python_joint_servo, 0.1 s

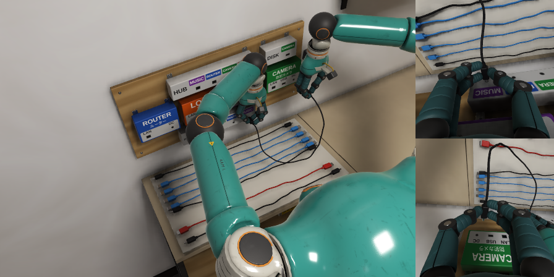R joints 114 75 -76 102 103 -92 -43, 499 -234 258, 10 -1 -99, -11 99 -2, 6, tips 0 -12 145, 12 11 147, -12 11 147. L joints 114 18 -79 54 92 -87 -43, 578 -67 155, 10 1 -99, 21 98 3, 6, tips 0 13 145, 12 -12 146, -12 -10 147. Torso joints 442. Base. Camera -198 363 980, 66 -23 -71, -42 -90 -11
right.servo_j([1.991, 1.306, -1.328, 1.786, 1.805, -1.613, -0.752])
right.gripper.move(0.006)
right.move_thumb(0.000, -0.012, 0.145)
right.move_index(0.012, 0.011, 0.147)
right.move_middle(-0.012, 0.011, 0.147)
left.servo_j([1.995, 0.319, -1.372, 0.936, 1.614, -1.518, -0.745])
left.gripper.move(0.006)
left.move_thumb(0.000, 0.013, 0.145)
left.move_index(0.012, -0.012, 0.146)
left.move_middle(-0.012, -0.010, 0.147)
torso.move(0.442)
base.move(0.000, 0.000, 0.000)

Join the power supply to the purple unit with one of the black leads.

right.servo_j([1.991, 1.303, -1.329, 1.781, 1.805, -1.613, -0.754])
right.gripper.move(0.000)
right.move_thumb(0.000, 0.006, 0.137)
right.move_index(0.012, -0.003, 0.140)
right.move_middle(-0.012, -0.004, 0.141)
left.servo_j([1.996, 0.312, -1.375, 0.909, 1.604, -1.513, -0.758])
left.gripper.move(0.000)
left.move_thumb(0.000, -0.009, 0.134)
left.move_index(0.012, 0.005, 0.138)
left.move_middle(-0.012, 0.009, 0.138)
